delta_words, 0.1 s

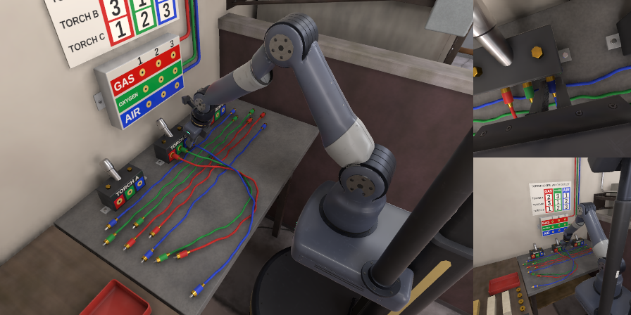R -144 714 829, -32 93 18, 50 0 87, 15. Base. Camera 748, 2 69 73, 100 -3 0

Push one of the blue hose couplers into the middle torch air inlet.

R right 1 down 1 near 1 tipaway 0 open 13
